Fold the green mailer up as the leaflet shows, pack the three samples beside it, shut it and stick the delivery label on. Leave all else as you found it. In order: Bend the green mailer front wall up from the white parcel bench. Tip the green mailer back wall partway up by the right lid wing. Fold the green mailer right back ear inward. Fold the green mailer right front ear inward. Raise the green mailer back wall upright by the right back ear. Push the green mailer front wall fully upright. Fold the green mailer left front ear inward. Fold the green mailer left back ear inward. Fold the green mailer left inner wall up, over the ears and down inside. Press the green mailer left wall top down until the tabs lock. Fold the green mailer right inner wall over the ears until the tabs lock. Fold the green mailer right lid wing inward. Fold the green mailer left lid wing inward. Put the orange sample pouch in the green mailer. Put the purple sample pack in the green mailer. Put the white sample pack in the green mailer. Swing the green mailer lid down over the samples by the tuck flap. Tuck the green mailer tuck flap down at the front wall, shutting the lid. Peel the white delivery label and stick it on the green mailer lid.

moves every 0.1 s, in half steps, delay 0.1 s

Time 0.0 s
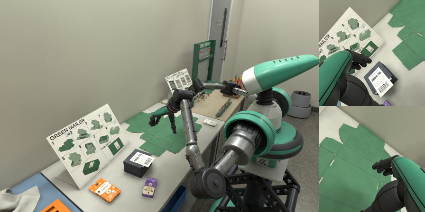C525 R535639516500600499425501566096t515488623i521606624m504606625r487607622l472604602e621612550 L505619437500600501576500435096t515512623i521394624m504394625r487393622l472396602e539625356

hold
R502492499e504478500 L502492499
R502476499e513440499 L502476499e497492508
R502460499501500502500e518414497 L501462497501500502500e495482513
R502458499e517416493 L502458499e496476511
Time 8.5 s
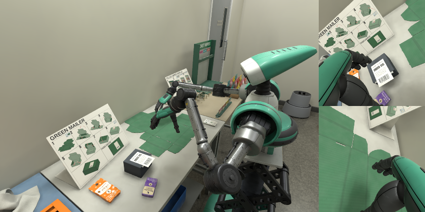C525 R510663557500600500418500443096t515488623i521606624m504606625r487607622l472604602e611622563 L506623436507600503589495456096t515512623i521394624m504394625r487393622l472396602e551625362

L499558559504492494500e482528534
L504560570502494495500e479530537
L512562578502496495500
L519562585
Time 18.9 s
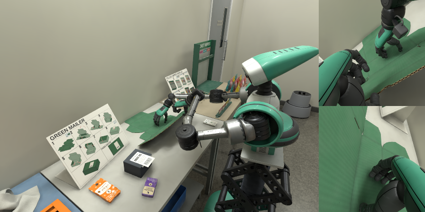C525 R504688555499600501420500440055t514513624i521582625m504582625r488582622l473584609e601628551 L533649519490599507581512442028t515483606i516422608m506456574r490460566l478461559e531626423

L525566478
L532580473
Ri501505500 L534588472
Rt505500500 L533592475
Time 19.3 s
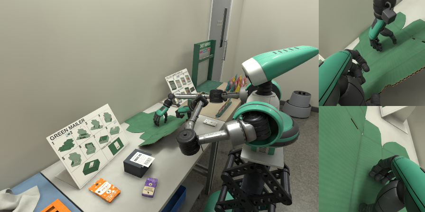C525 R504688555499600501420500440055t515512625i522583625m504582625r488582622l473584609e601628550 L540661514490599507581512442029t517483607i516422608m506456574r490460566l478461559e533633417

L531596476505500507500e517536469
Ri500505500 L532600473514500518500t499501500e521540463
L523592477519500524500e522540465
L502576488519500524500e521534473
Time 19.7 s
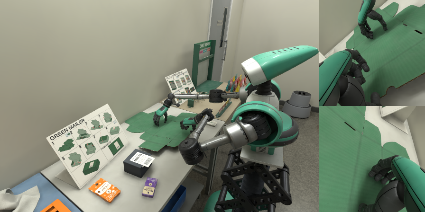C525 R504688555499600501420500440056t515511624i522582625m504582625r488582622l473584609e600628550 L546680508481597513579523443028t516483606i516422608m506456574r490460566l478461559e537641411

Ri499505501 L476552506514500518500e512518486
L462526518e503502497
Rm500500501 L465508519e497496503
L477500512500500500500e497494503
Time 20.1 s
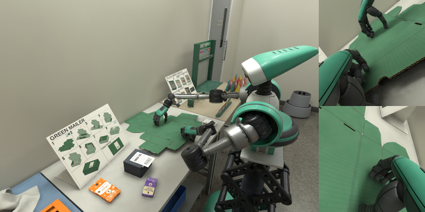C525 R504688554499600501420499440056t515511624i522582626m504582625r488582622l473584609e601628550 L541688510471593521576536446029t516483607i516422608m506456574r490460566l478461559e538643409

Rt504502501i499505500m500499500
hold
hold
hold
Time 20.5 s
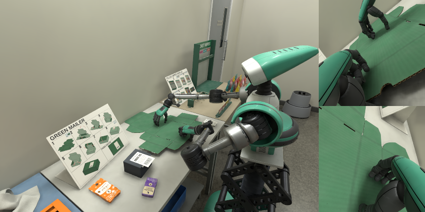C525 R504688554499600501420500440056t515511625i521582625m504582625r488582622l473584609e601628550 L541688510470593521576536446029t516483607i516422608m506456574r490460566l478461559e538642409

hold
Rt505503501 L495506504
Ri499506500
hold
Rt505503500
